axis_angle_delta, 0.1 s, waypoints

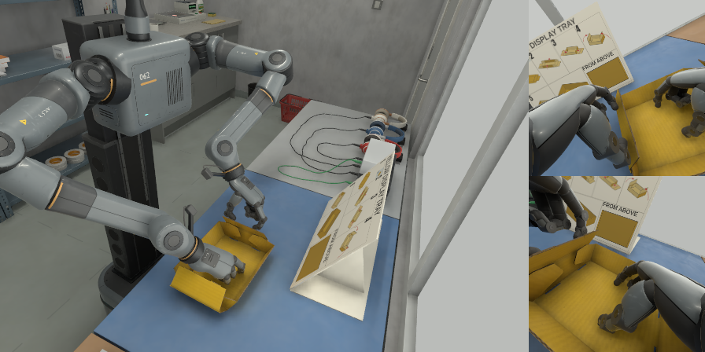R 510 -214 834, -11 38 -92, 98 21 -3, 41, tips 24 9 123, 27 88 124, 6 44 75, -13 41 67. L 496 -96 903, 3 -20 -98, -98 -18 1, 35, tips 17 -11 112, 27 -82 113, 6 -44 75, -13 -40 67. Camera 828 -699 1541, -36 75 -56, 87 49 10

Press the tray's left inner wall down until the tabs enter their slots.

right position: 0.0 -0.2 -1.5; rotation: -0.42 0.45 -0.79 1.1; gripper: 3.7; thumb: -0.4 0.4 0.0; index: 0.0 0.1 0.0; middle: 0.0 0.0 0.0; ring: 0.0 -0.1 0.0
left position: 0.3 -1.6 -1.0; rotation: -1.00 0.03 -0.05 1.0; gripper: 3.5; thumb: 0.1 0.0 -0.1; index: 0.0 0.0 0.0; middle: 0.0 0.0 0.0; ring: 0.0 0.0 0.0
